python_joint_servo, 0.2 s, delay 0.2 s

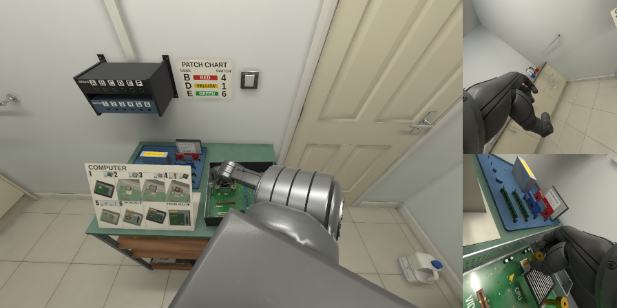R joints -19 37 8 97 16 -49 38, 397 -460 80, 2 1 -100, 86 -50 1, 11, tips 13 27 104, 20 51 105, 5 51 105, -9 34 51, -17 33 46. L joints 13 53 -8 126 29 -64 26, 530 300 378, 41 8 -91, -90 15 -40, 28, tips 13 -11 91, 13 -67 92, 5 -36 62, -8 -34 55, -18 -33 50. Torso joints 922. Base. Head -60 46. Camera 91 -70 774, 35 -61 -72, -87 -50 0
right.servo_j([-0.327, 0.638, 0.135, 1.694, 0.281, -0.855, 0.664])
right.gripper.move(0.011)
right.move_thumb(0.013, 0.027, 0.104)
right.move_index(0.020, 0.051, 0.105)
right.move_middle(0.005, 0.051, 0.105)
right.move_ring(-0.009, 0.034, 0.051)
right.move_little(-0.017, 0.033, 0.046)
left.servo_j([0.227, 0.931, -0.142, 2.204, 0.509, -1.123, 0.462])
left.gripper.move(0.028)
left.move_thumb(0.013, -0.011, 0.091)
left.move_index(0.013, -0.067, 0.092)
left.move_middle(0.005, -0.036, 0.062)
left.move_ring(-0.008, -0.034, 0.055)
left.move_little(-0.018, -0.033, 0.050)
torso.move(0.922)
base.move(0.000, 0.000, 0.000)
head.move(-1.051, 0.799)

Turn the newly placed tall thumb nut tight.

right.servo_j([-0.214, 0.403, 0.208, 1.715, -0.087, -1.134, 0.959])
right.gripper.move(0.000)
right.move_thumb(0.014, 0.038, 0.101)
right.move_index(0.019, 0.046, 0.103)
right.move_middle(0.005, 0.045, 0.103)
right.move_ring(-0.009, 0.035, 0.049)
right.move_little(-0.018, 0.033, 0.045)
left.servo_j([0.222, 0.932, -0.139, 2.208, 0.508, -1.123, 0.464])
left.gripper.move(0.029)
head.move(-1.049, 0.799)
